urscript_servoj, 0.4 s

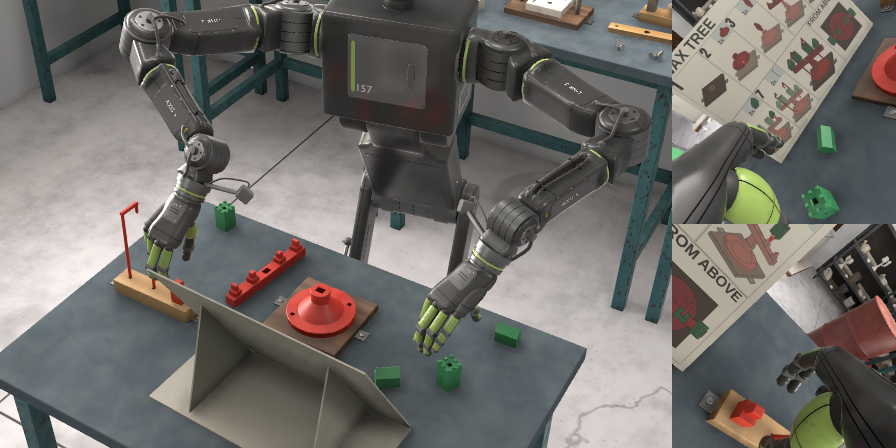R joints 106 45 -122 103 55 -65 80, 550 -267 114, -4 -16 -99, 98 -22 0, 55, tips 15 12 124, 23 81 125, 6 82 125, -10 40 66, -21 39 60. L joints 91 56 -98 87 98 -47 -12, 565 259 132, -1 1 -100, -76 65 1, 96, tips 15 12 123, 21 -106 124, 4 -106 125, -13 -107 122, -28 -104 102. Torso joints 468. Base. Camera 1808 512 1327, -74 -27 -61, -34 94 -1
servoj([1.8447, 0.7919, -2.1299, 1.7927, 0.9622, -1.1334, 1.3904]) # right
rq_move(110) # right
set_thumb([0.015, 0.012, 0.124]) # right
set_index([0.023, 0.081, 0.125]) # right
set_middle([0.006, 0.082, 0.125]) # right
set_ring([-0.010, 0.040, 0.066]) # right
set_little([-0.021, 0.039, 0.060]) # right
servoj([1.5831, 0.9729, -1.7038, 1.5202, 1.7090, -0.8245, -0.2126]) # left
rq_move(0) # left
set_thumb([0.015, 0.012, 0.123]) # left
set_index([0.021, -0.106, 0.124]) # left
set_middle([0.004, -0.106, 0.125]) # left
set_ring([-0.013, -0.107, 0.122]) # left
set_little([-0.028, -0.104, 0.102]) # left
set_torso([0.468])
set_base([0.000, 0.000, 0.0000])

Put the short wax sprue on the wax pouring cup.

servoj([1.7730, 0.7582, -2.1350, 1.7567, 0.9048, -1.1158, 1.4319]) # right
rq_move(150) # right
set_thumb([0.015, 0.019, 0.124]) # right
set_index([0.023, 0.073, 0.125]) # right
set_middle([0.006, 0.073, 0.125]) # right
set_ring([-0.010, 0.041, 0.066]) # right
set_base([0.000, 0.000, -0.0003])
